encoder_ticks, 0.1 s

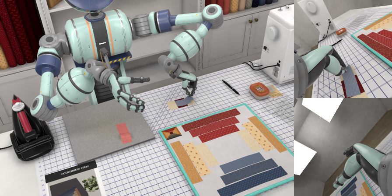R joints 71 20 -45 104 23 -67 131, 664 18 395, 49 87 -11, 86 -50 -11, 96, tips 15 -12 123, 21 106 124, 4 106 125, -13 107 122. L joints 115 62 -135 144 -119 103 -8, 360 348 45, 17 0 -99, -6 -100 -1, 0, tips 16 -38 124, 17 -53 125, 7 -45 64, -10 -43 57. Torso joints 438. Camera 1525 -243 1106, -74 23 -64, 35 93 -7
2858,2274,1533,3236,2315,1286,3533,96,15,-12,123,21,106,124,4,106,125,-13,107,122,3352,2756,514,3691,695,3222,1952,0,16,-38,124,17,-53,125,7,-45,64,-10,-43,57,438

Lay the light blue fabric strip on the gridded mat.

2860,2273,1534,3235,2316,1285,3533,96,15,-12,123,21,106,124,4,106,125,-13,107,122,3319,2732,538,3691,700,3229,1982,0,16,-43,123,17,-47,123,7,-44,65,-10,-42,57,436
